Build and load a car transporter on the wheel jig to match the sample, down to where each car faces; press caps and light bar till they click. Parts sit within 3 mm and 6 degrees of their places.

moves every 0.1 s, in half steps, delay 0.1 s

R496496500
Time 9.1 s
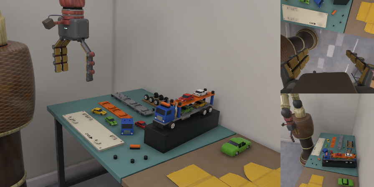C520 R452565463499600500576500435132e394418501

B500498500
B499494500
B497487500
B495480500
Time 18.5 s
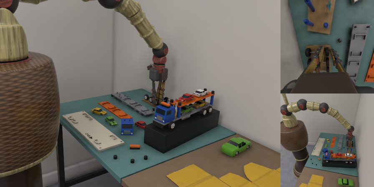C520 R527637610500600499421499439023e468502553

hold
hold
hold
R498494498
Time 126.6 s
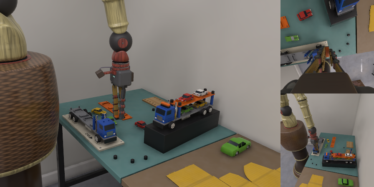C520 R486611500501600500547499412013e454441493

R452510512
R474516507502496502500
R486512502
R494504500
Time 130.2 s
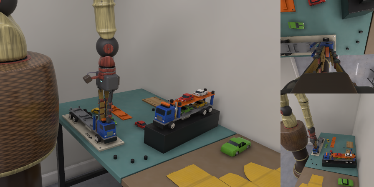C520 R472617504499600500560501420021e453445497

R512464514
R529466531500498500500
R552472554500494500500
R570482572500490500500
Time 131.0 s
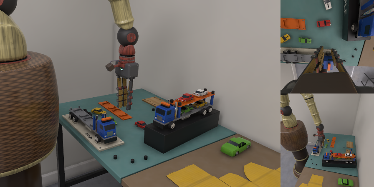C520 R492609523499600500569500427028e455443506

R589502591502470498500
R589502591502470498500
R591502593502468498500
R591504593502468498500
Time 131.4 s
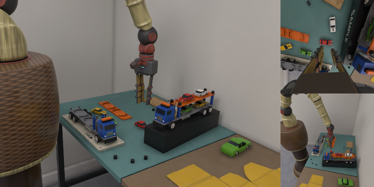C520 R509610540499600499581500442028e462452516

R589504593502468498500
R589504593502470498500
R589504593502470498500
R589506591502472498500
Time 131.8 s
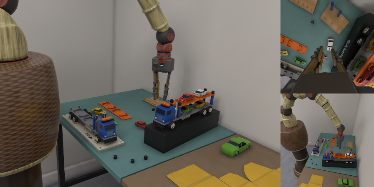C520 R528612560499600499592501462028e470465525

R581508585502478498500
R574510576502484496500
R560512564502490496500
R548514550
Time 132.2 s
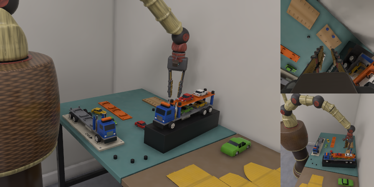C520 R549614580499600499598501480028e476484533

R531516533502498498500
R517516519
R506508508
R500500502
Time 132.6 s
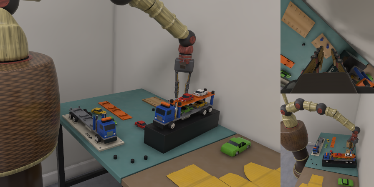C520 R557618588499600499599501483028e479498536

hold
hold
hold
hold
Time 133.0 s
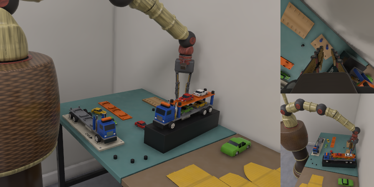C520 R557619588500600500598500483028e479499536

hold
hold
R494494498
hold
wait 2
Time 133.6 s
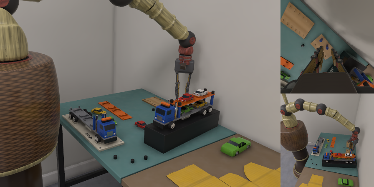C520 R557619588500600500598500483028e479498536

hold
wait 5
R496510500
R496526500
R496546498
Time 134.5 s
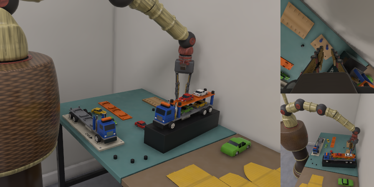C520 R557620588500600500598500483028e480499536

R498552500
R496548498
R496534500
R496514498
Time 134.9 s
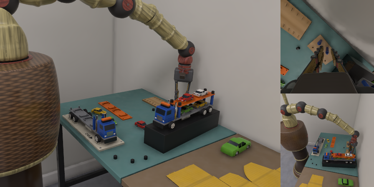C520 R557631588499600500598501483028e480509537

R494504498500500498500
hold
hold
R496496498500500500472
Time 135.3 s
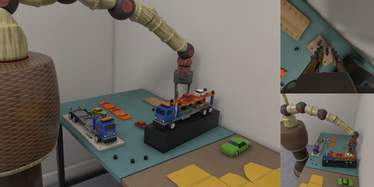C520 R557633588500600500598500483028e480511537

hold
hold
hold
hold
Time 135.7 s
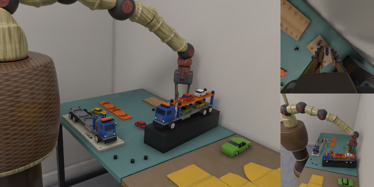C520 R557633588500600500598500483022e480512537

hold
hold
hold
R496492498
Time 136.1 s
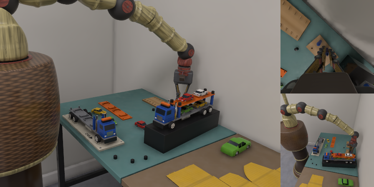C520 R557633588500600500598500483011e480512537

R496482498
R494468498
R482458497
R462454495
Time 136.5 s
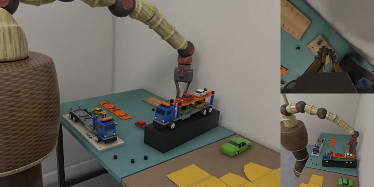C520 R557629588500600500598500483011e480509537

R434458488
R408466483
R387474480
R377480480
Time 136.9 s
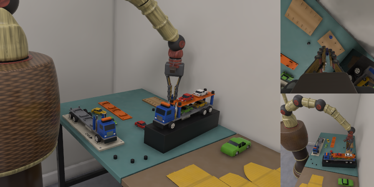C520 R543622586501600500598499483011e475490537

R371484478
R371488478
R371488478
R371490478
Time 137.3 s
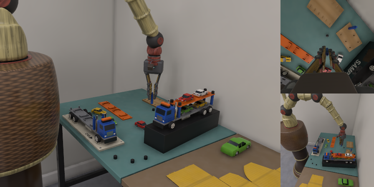C520 R516620582501600500598499483011e464472537

R371490478500502502500
R371490476
R373490478
R373490478
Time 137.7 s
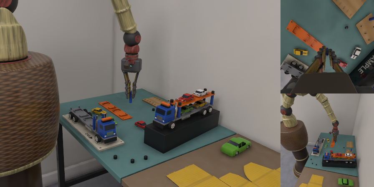C520 R490618577501600500598499482011e452460538

R373490478
R373490476
R373492476500502502500
R375494476
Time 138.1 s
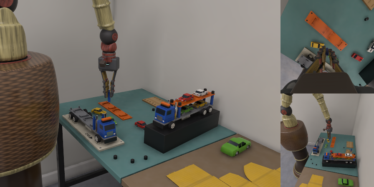C520 R466617574501600500598499482011e438452539

R383496478
R395498481
R412504483
R430508486
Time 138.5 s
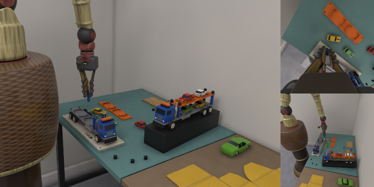C520 R442616570502600500598499481011e425447541

R452512490
R472514495500500502500
R488510496
hold
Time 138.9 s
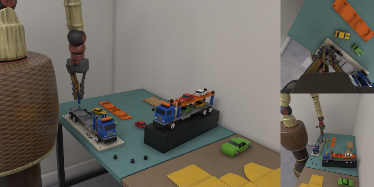C520 R430619568501600500598499481011e419449543

R500496498
hold
hold
hold
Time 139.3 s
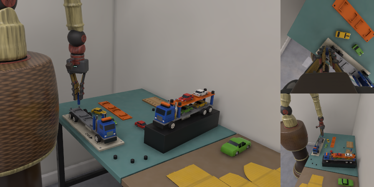C520 R430620568500600500598500481011e419449544

hold
R502496498
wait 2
R502498496
hold
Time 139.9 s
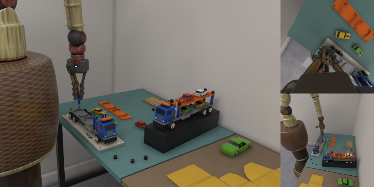C520 R431619568500600500598500481011e419449544

hold
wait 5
R498498498
hold
R498500498
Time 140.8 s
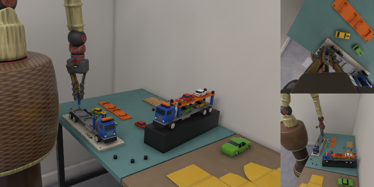C520 R431620568500600500598500481011e420449544

R500504498
R500506498
hold
R500500498
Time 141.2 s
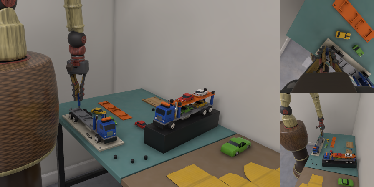C520 R431621568500600500598500481011e420450544

R500500498
R500502496
R500502496
R500502498
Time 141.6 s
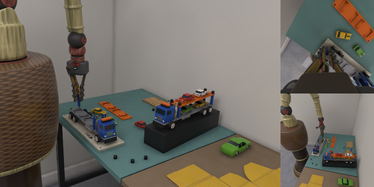C520 R431622568500600500598500481011e420451545

R500504498
R500504498
R500504498
R500504498
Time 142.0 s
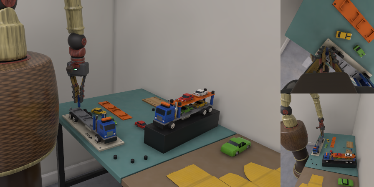C520 R431623568500600500598500481011e420452545

R500506496
R500504496
hold
hold
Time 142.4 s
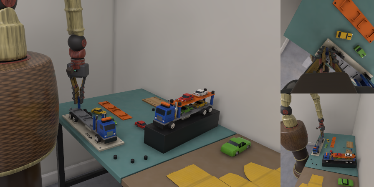C520 R431625568500600500598500481011e421453546

hold
R500498498500500500517
hold
hold
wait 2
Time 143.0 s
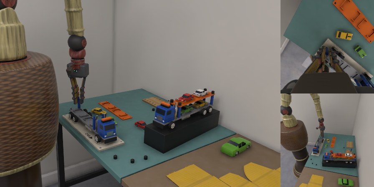C520 R431625568500600500598500481016e421454546

hold
hold
hold
R500488496
R500476498
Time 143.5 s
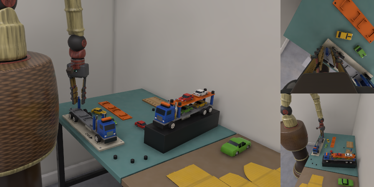C520 R431625568500600500598500481028e421454546

R500464498
R500458498
R506452498
R516446503
